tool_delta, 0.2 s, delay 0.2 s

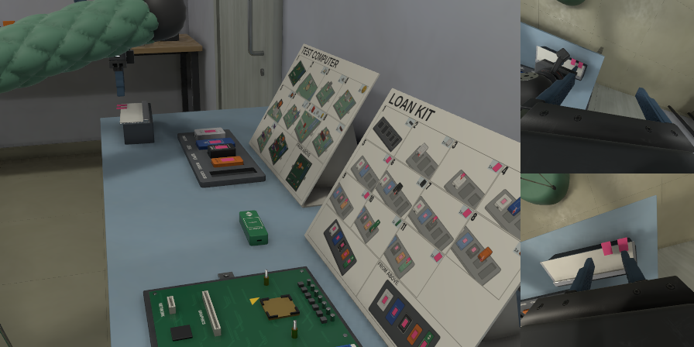R -405 352 1572, 0 100 0, -21 0 98, 49. L -530 108 1683, 0 100 0, -41 0 91, 110. Camera 466, 0 36 93, 100 0 0

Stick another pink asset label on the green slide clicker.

R517501533500500500473 L500500500500500500500
